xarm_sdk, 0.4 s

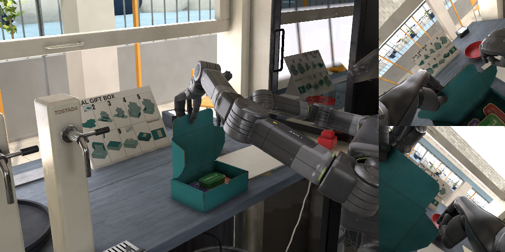R 611 -223 209, 48 -12 -87, 84 -22 49, 0, tips 21 44 81, 18 46 124, 6 44 74, -10 40 66, -22 39 60. L 637 -48 269, 7 -2 -100, -90 43 -7, 0, tips 15 -40 124, 21 -52 126, 3 -50 124, -13 -48 121, -27 -49 110. Base. Camera -117 1232 729, 48 -82 -31, -86 -50 -2
right.set_servo_cartesian([610.6, -222.6, 209.1, 150.4, 0.0, 75.6])
right.set_gripper_position(0)
right.move_thumb(21.2, 44.0, 80.5)
right.move_index(17.6, 46.0, 123.6)
right.move_middle(6.0, 43.5, 74.1)
right.move_ring(-10.3, 40.3, 65.9)
right.move_little(-22.3, 38.7, 60.0)
left.set_servo_cartesian([636.9, -48.0, 269.4, -175.9, 0.7, -115.3])
left.set_gripper_position(0)
left.move_thumb(15.2, -39.9, 123.8)
left.move_index(20.6, -52.4, 126.2)
left.move_middle(3.2, -50.0, 124.0)
left.move_ring(-12.5, -47.9, 120.8)
left.move_little(-27.4, -48.9, 109.6)
base.move(0.0, 0.0, 0.0)

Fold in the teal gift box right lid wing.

right.set_servo_cartesian([586.0, -215.7, 190.7, 150.0, 0.0, 75.6])
right.move_thumb(21.1, 44.6, 80.4)
right.move_index(17.4, 45.9, 123.5)
right.move_middle(6.0, 43.5, 74.0)
right.move_ring(-10.3, 40.4, 65.8)
right.move_little(-22.3, 38.7, 59.9)
left.set_servo_cartesian([636.9, -47.8, 264.3, -176.2, 0.9, -115.3])
left.move_thumb(17.5, -73.9, 105.8)
left.move_index(18.9, -27.6, 114.2)
left.move_middle(4.7, -40.8, 119.1)
left.move_ring(-11.3, -43.9, 119.4)
left.move_little(-27.1, -49.6, 109.6)
base.move(0.0, -0.1, 0.0)
